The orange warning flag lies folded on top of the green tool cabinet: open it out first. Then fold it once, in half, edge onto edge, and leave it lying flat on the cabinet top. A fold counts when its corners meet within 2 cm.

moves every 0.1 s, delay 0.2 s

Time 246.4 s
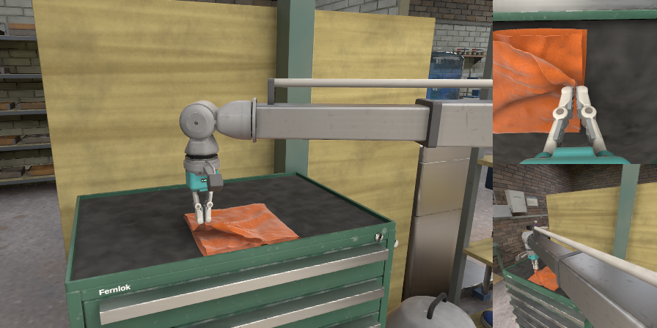C515 R478570423500600500409500459003e503522421

R481500543501477502500
R481500543502476502500
R481500542503475503500
R482499542503476504500
R483498539504476505500
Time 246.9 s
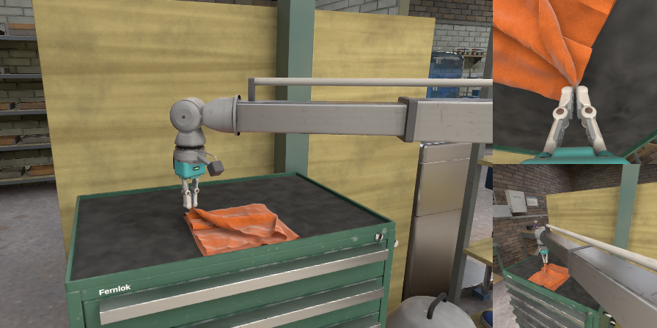C515 R468570445496600501433498426003e495522441

R485498536506477507500
R486497533507478509500
R487496532508479511500
R488494532509480511500
R488493531510481511500
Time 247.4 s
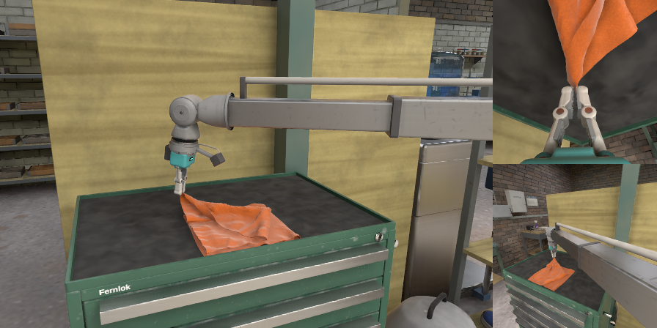C515 R458569468481598507475502403003e493522461

R487492532511481511500
R486491533512481510500
R486489532512482510500
R489489529512484509500
R491491524510487507500
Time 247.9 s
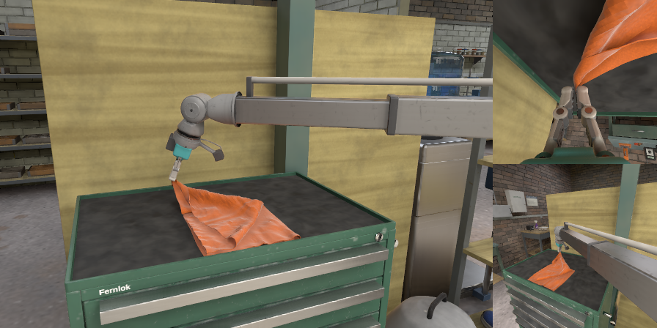C515 R451565486458589515510521403003e496522473

R493493516507492505500
R496495511505495504500
R499497505
hold
hold
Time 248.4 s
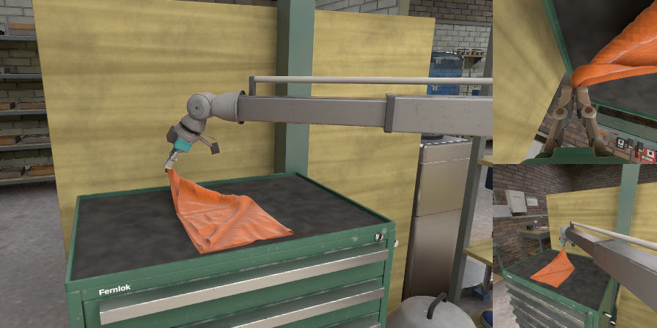C515 R447562496446582519524536410003e498521479

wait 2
R500500500
R500502500
R500509500e500509500
R500517500e500517500
R500524500e499521500
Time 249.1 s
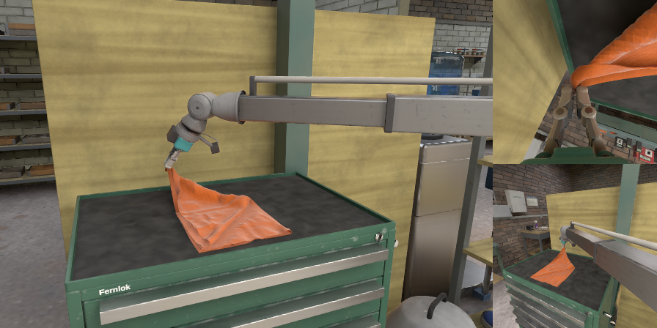C515 R447562497446582519524537410003e498523480

R500526500e498522500
R500526500e498522500
R500523500e500521500
R500517500e502519499
hold
